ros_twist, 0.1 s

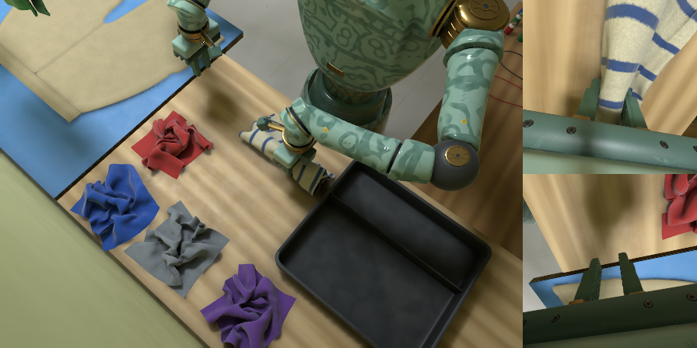R 436 -237 101, 0 0 -100, 100 0 0, 25. L 468 93 26, 0 0 -100, -100 1 0, 27. Base. Camera 856 304 933, -32 -26 -91, -65 76 1

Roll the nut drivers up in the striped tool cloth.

right_twist: {linear: {x: 0.000, y: 0.000, z: 0.000}, angular: {x: 0.00, y: 0.00, z: 0.00}}
right_gripper: {position: 0.025}
left_twist: {linear: {x: -0.003, y: -0.001, z: 0.113}, angular: {x: 0.00, y: 0.00, z: 0.00}}
left_gripper: {position: 0.022}
cmd_vel: {linear: {x: 0.000, y: 0.000}, angular: {z: 0.00}}
